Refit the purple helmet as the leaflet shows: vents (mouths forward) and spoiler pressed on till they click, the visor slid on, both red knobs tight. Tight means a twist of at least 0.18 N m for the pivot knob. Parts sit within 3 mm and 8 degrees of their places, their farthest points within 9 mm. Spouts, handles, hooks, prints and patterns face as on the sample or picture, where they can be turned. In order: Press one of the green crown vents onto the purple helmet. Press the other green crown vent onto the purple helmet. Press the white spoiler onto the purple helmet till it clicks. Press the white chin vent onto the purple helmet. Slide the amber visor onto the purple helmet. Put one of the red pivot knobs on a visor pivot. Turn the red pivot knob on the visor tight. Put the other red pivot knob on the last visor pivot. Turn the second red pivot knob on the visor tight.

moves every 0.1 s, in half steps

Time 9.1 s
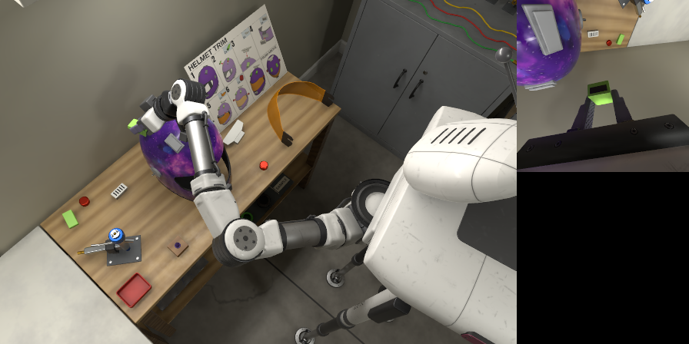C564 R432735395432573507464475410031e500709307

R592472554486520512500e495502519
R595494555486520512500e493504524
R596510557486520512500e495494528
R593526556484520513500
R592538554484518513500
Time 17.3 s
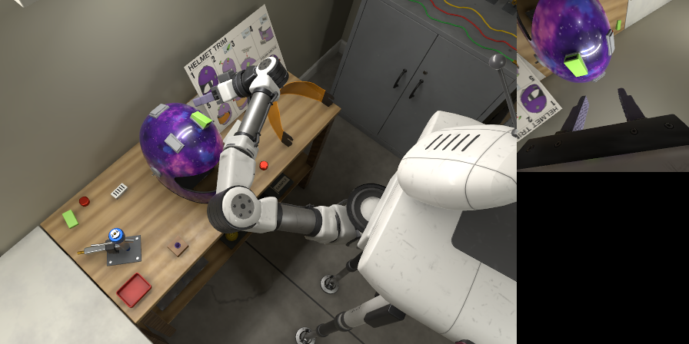C564 R471732413421561508452448429054e497700322

B507527500
B508530501
B509534501
B509537500
B510540500
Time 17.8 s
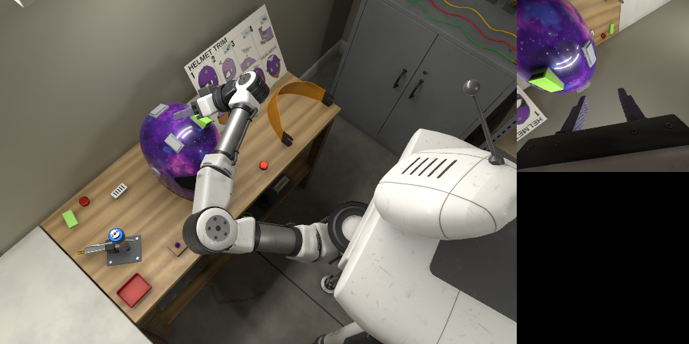C564 R459732401421561508452448429054e485700310

R500500500 B511542500
B511544501
B511545500
B511546500
B512546500
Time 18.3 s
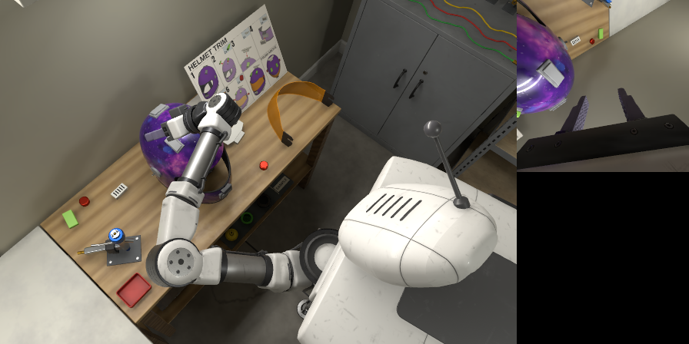C564 R442732384421561508452448429054e469700293

B512545501
B511543501
B510541501
B510539500
B509536500
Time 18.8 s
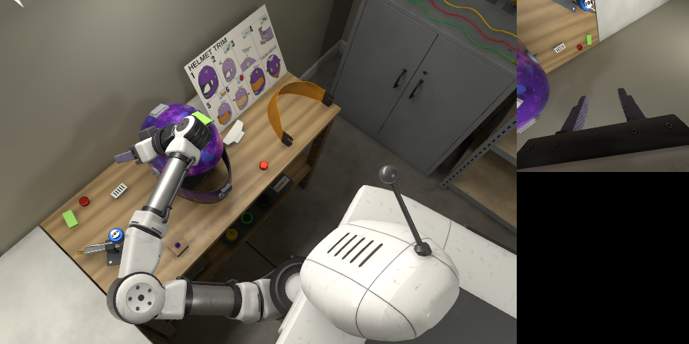C564 R426731368421561508452448429054e452700277

B508533500
B507529500
B507524500
B505520500
B504515501
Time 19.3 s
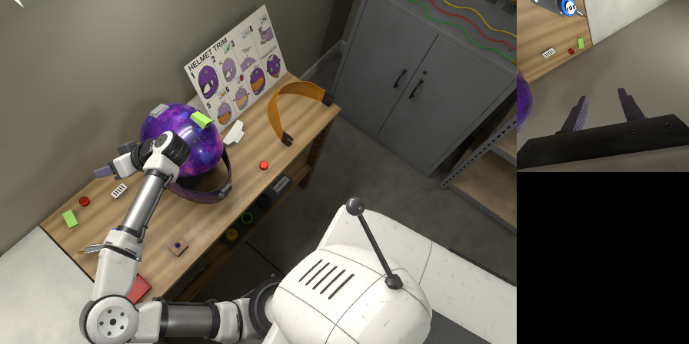C564 R416732358421561508452448429054e442700267

B502510500
B501505500
hold
hold
hold
hold
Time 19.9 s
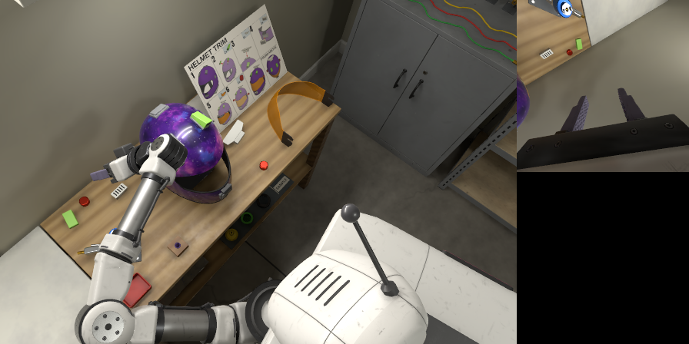C564 R415732357421561507452448429054e440700264

R491512500501500497500
R482528501499502494500
R467554502500504488500
R455576505500506484500e482548487
R445590503500506479500e481556486
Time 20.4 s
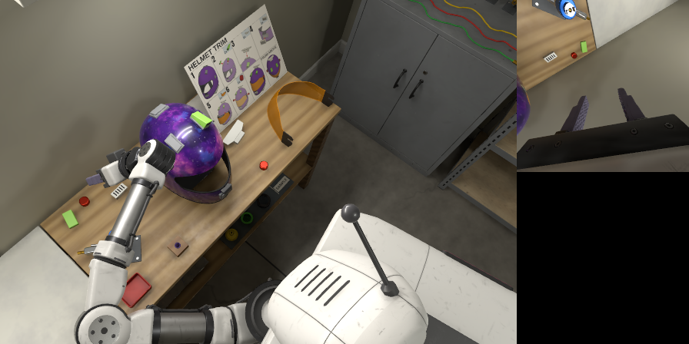C564 R408742357427567509447452430054e437707263

R440594504500508479500e482558485
R441596505500508479500e483560486
R441596505500508479500
R441596505501508477500
R441596505501508477500
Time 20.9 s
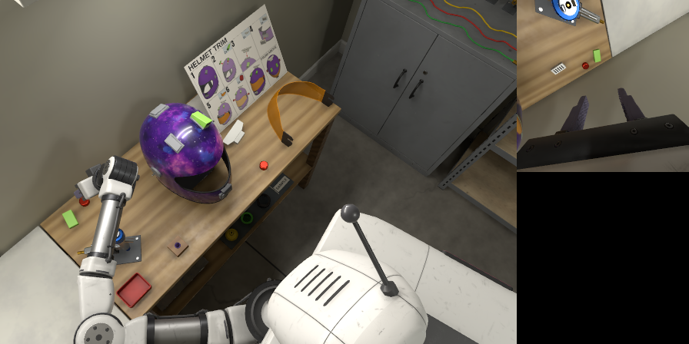C564 R393766358442580514434463434054e433723260

R443596504500508479500e490558508
R443594504500508479500e493554508
R443594504500508479500e495554512
R443594504502506478500e496558521
R443596504502506478500e498556526
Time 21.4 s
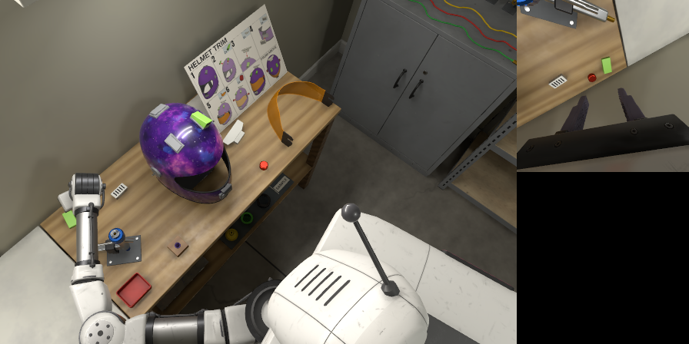C564 R378791359460590517424478439054e431738264

R443594504502508478500e500558537
R442594503500508479500e500554550
R443594504500508479500e505550562
R446590505501508481500
R450580505502506483500
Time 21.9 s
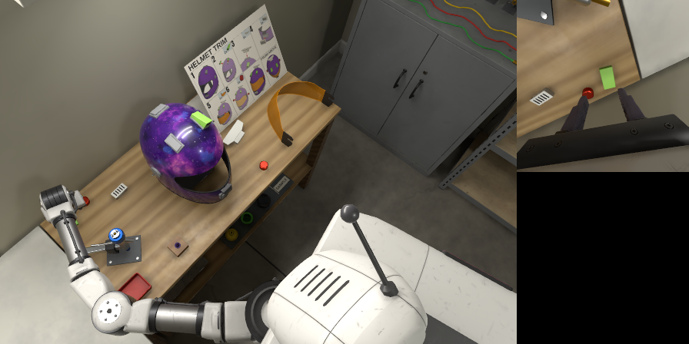C564 R363815360479596520417493444054e431752277

R464562502501504486500
R476540502500504491500
R488516502501502497500
hold
hold
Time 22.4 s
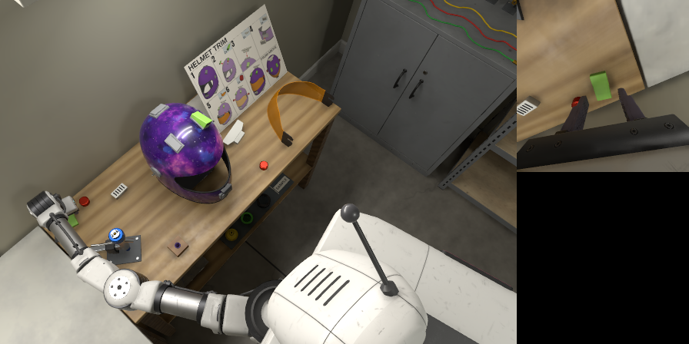C564 R357824360486597522415500447054e434756290

hold
R500500500
hold
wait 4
R501516502500498500500
R501532502
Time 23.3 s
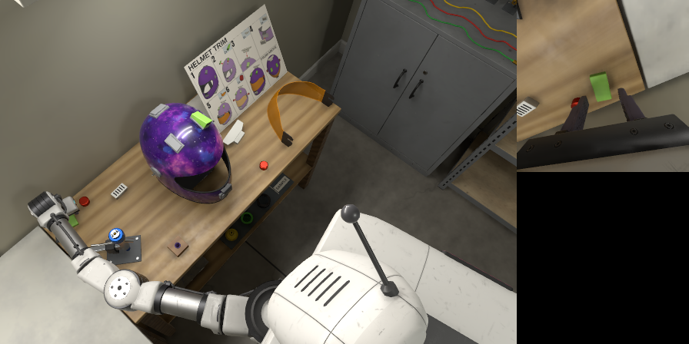C564 R358826360486597521416500446054e434757290

R501540502
R500534500
R501526502
R501516502
R500506500
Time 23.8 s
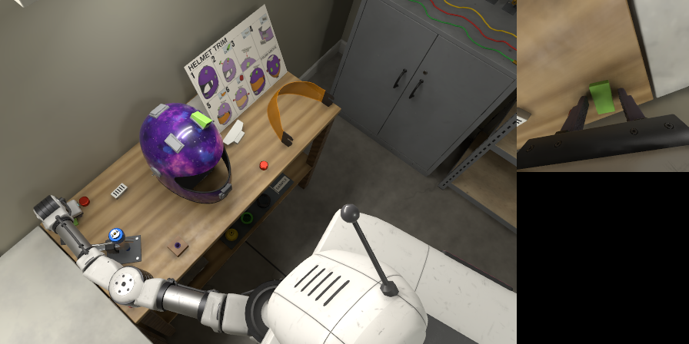C564 R358833361486597521416500446054e435761293

hold
hold
R500500500499500498460
R500500500499500498460
R500500500500500500460
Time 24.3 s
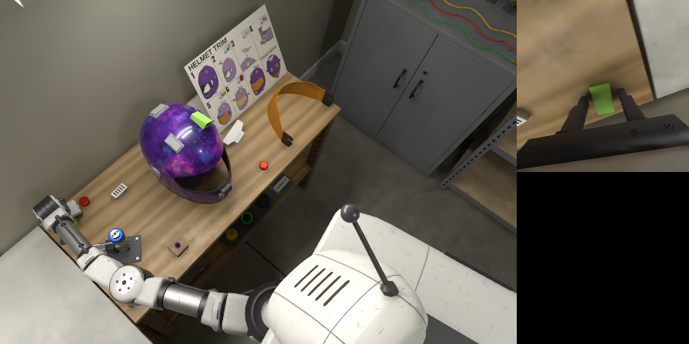C564 R358833361487597521416500446051e436761293

R500500500
R500500500500500500460
R500500500500500500468
hold
hold
R500496500
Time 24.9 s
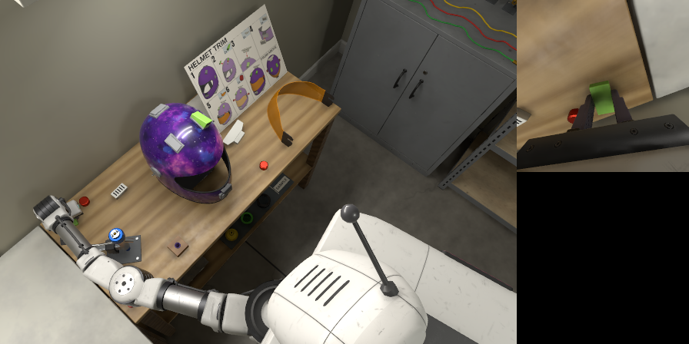C564 R358833361486597521416500446031e436761293

R500488500
R498472501
R498458501
R500454500e490472487
R502466499
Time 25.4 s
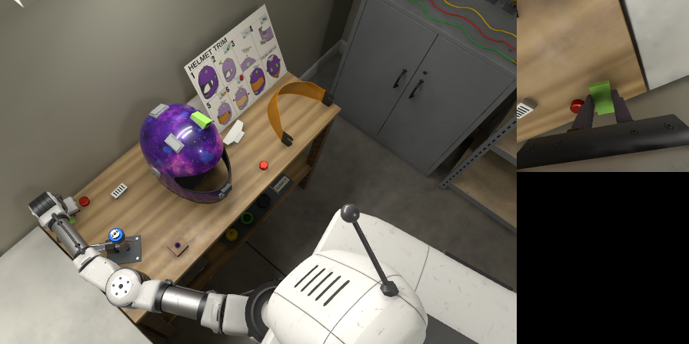C564 R358826361486597521416500446031e434757290

R500480500
hold
R500498500
hold
hold
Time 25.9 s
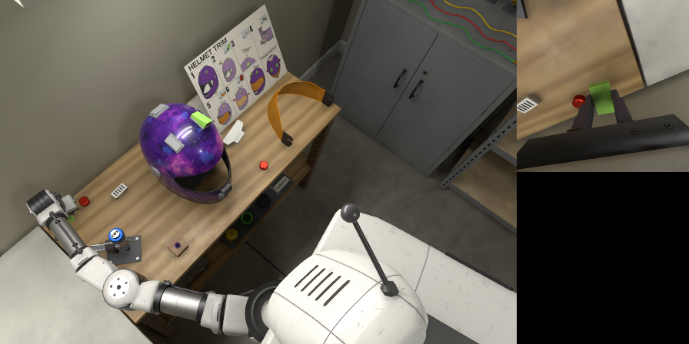C564 R358823361486597521416500446031e434755290

R504490503500504500500
R511478503500508500500
R521454504498516501500
R529434507498526501500
R537416509498534501500
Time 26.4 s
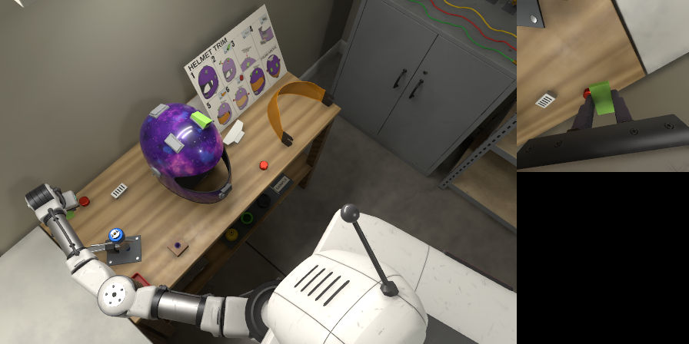C564 R362813362489597522409499458031e432752285

R543408511498538501500e492458470
R544406510498538501500e492452477
R544410510498540501500e494456485
R544418510500540500500e497460486
R545420511500540500500
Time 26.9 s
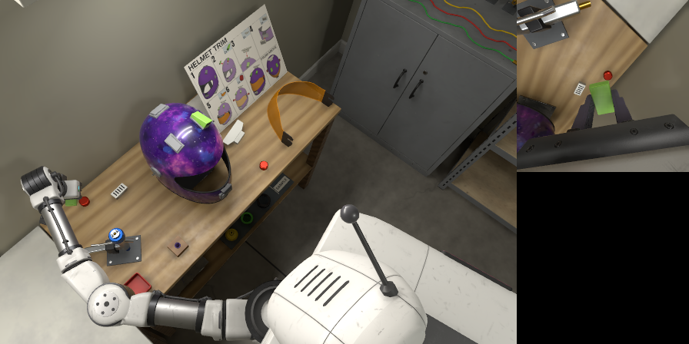C564 R374790364495597524400497492031e431741279

R544424510501538502500
R546430509501538502500
R546436509501540502500
R545438511501540502500
R544442510504540503500
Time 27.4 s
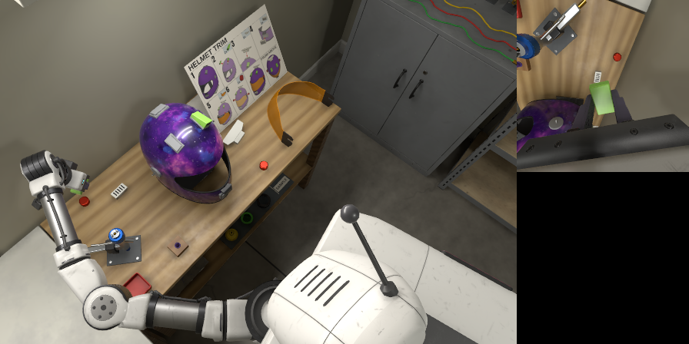C564 R386772367502597525404495527031e431734277

R545446511504540503500e503476496
R544450510504538503500e503476496
R545452511504538503500e503480501
R546456509504538503500e501486502
R546462509505540502500e501490502
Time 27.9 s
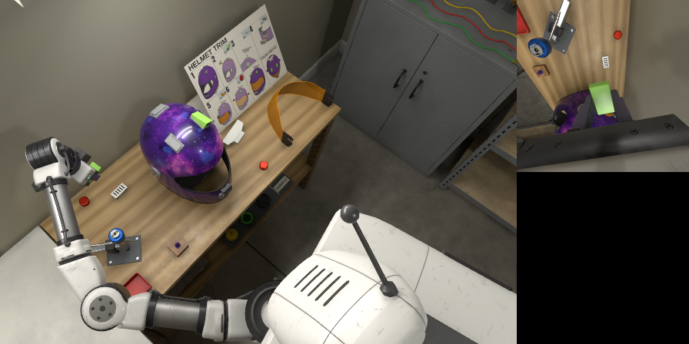C564 R397760370508596526419491558031e431729277

R546464509505540502500
R544468510505538502500
R545470511506538503500
R544474510506538503500
R544478510508538502500
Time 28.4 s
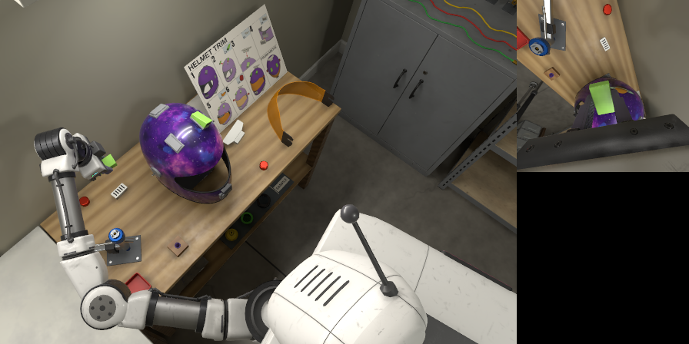C564 R409752372516595527444486582031e431728278

R546480509508538502500e500498500
R546482509509538504500
R543484508509538504500
R544488510510538501500
R544490510511538503500
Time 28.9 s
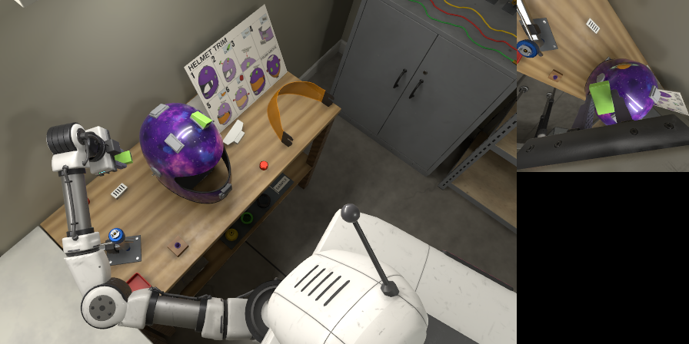C564 R421748375523593529475477594031e431729279

R546492509511538503500
R546494509511538503500e499508507
R544496510511536503500e500508504
R544498510512536505500e499510507
R544500510514536504500e499518507
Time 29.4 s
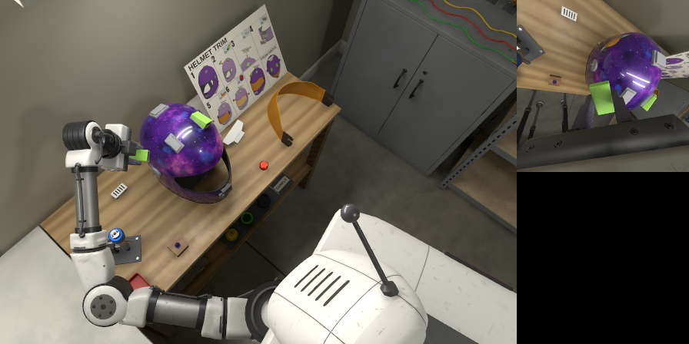C564 R432747378529591529508467594031e431732280

R546500509514538504500e499516507
R546504509514536504500
R546504509514536504500
R544506510515536503500
R544506510515536503500
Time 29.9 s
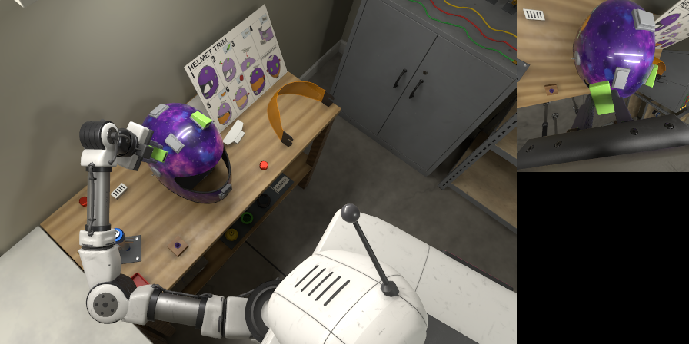C564 R444748380536588530539456581031e431737282

R544508510516536505500
R544510510516534505500e501520511
R541508507515532503500e501516506
R535508506513528502500
R525506504508520502500
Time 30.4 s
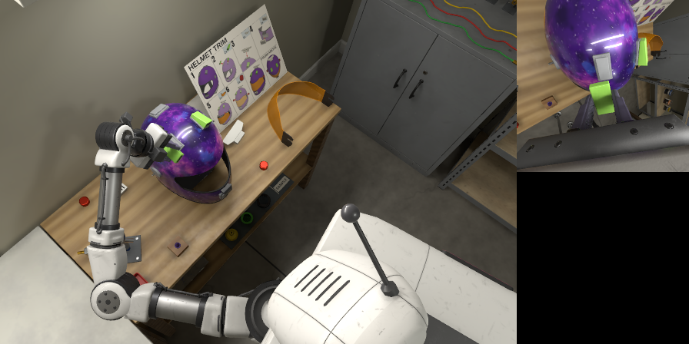C564 R454750382541586531561449561031e431743285

R515502503505512502500
R507500501
hold
hold
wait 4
R492504511504500500500
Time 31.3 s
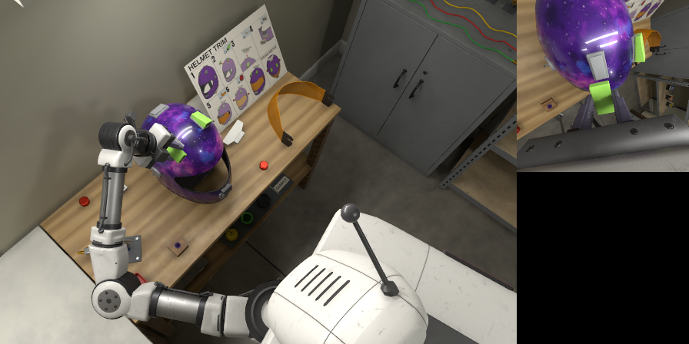C564 R456750382542585531563448558031e432744285

R486508524510498497500
R479514537515496494500
R478518542516496496500
R486520533512498498500
R497518520
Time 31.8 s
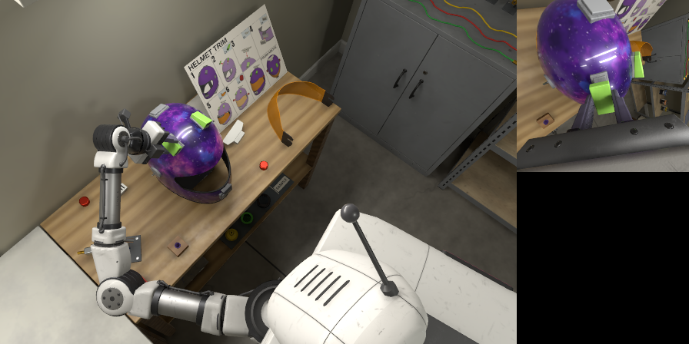C564 R451754390544580540560441553031e432750288

R502514512
R502508508
R500502509
R500498512
R500496512498500501500e499482507
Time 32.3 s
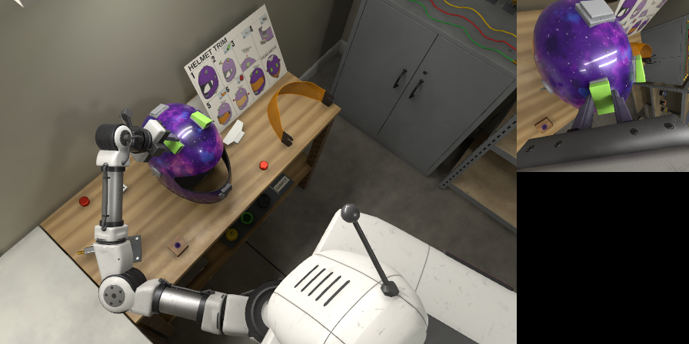C564 R452756393544580540560440553031e433750289

R501496513497498502500e500478512
R501496513493498504500
R501500513489498504500
R501504511490498503500
R502508508497498502500
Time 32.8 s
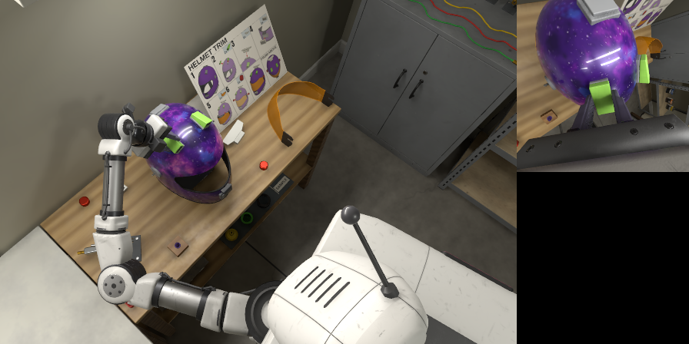C564 R452756393542585531563448558031e433744294

R504514507
R506518510500500500500
R507524512
R509528516
R510532517501498502500
